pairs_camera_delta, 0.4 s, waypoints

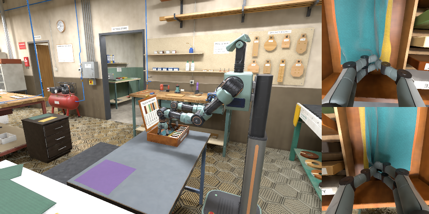R 116 214 1712, -7 99 14, -90 -12 42, 0, tips 0 -6 143, 12 5 145, -12 1 143. L 21 261 1525, 4 93 35, 90 12 -41, 0, tips 0 8 143, 12 -4 145, -12 -5 145. Base. Camera 1458, 0 -97 -24

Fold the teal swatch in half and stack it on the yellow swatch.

R: position x=-1 y=+0 z=+1 rotation rx=+0.3 ry=-0.1 rz=+0.4 grip=+33 thumb thumb_x=+0 thumb_y=-19 thumb_z=+3 index index_x=+0 index_y=+19 index_z=+2 middle middle_x=+0 middle_y=+24 middle_z=+4 | L: position x=+0 y=+1 z=+0 rotation rx=+0.2 ry=-0.1 rz=+0.5 grip=+33 thumb thumb_x=+0 thumb_y=+19 thumb_z=+3 index index_x=+0 index_y=-20 index_z=+1 middle middle_x=+0 middle_y=-19 middle_z=+1 | base forward=+0 left=+0 turn_left=+0.0
